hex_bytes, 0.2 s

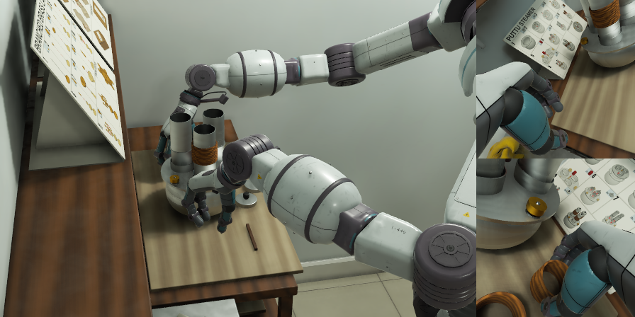R -170 1118 1837, 0 100 0, -69 0 -73, 61, tips 21 17 153, 34 98 155, 9 98 155. L -54 968 1320, 0 100 0, 81 0 -59, 33, tips 22 -31 153, 34 -84 155, 9 -84 154. Base. Camera 1174, 0 52 85, 100 -1 0

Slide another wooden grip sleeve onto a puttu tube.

8018007938008008009F68038527ED7FB7C27FD8007D17F9800800800800800800B9F800800800800800800800800800800800800
